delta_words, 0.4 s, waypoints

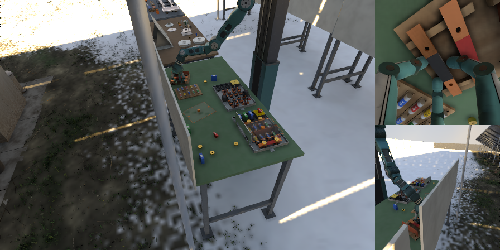R -164 1016 1621, 0 100 0, 90 0 43, 37, tips 0 -27 153, 23 13 152, -23 14 152. Base. Camera 1890, -6 69 72, 100 9 0

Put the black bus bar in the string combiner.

R right 0 close 27t500515496i485491494m516491494 B500500500
